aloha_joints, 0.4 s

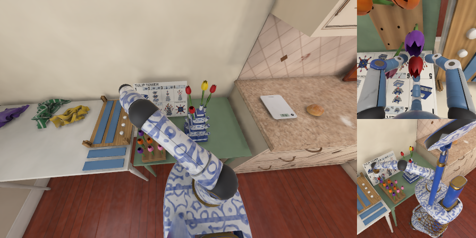R joints -55 59 -27 65 17 54 -26, 554 373 182, 17 -6 -98, 54 84 4, 42, tips 0 -29 147, 25 15 147, -25 15 146. Torso joints 593. Base. Camera 12 146 866, 57 -4 -82, -7 -100 0
[-0.952, 1.035, -0.471, 1.142, 0.305, 0.942, -0.454, 0.30, 0.000, -0.029, 0.147, 0.025, 0.015, 0.147, -0.025, 0.015, 0.146, 0.593, 0.000, 0.000, 0.000]

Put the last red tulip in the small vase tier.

[-0.952, 1.032, -0.472, 1.138, 0.304, 0.948, -0.453, 0.10, 0.000, -0.022, 0.146, 0.018, 0.011, 0.146, -0.019, 0.011, 0.146, 0.593, 0.000, 0.000, 0.000]
